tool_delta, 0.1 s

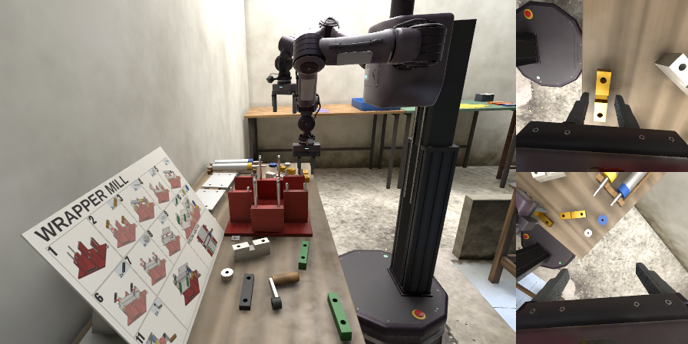R 118 179 1345, 0 100 0, -71 0 70, 110. L 186 408 1115, 0 100 0, -100 0 8, 42. Base. Camera 440, -1 34 94, 100 4 0

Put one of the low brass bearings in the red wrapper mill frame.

R500500500500500500500 L500500514500500500500 B500500500
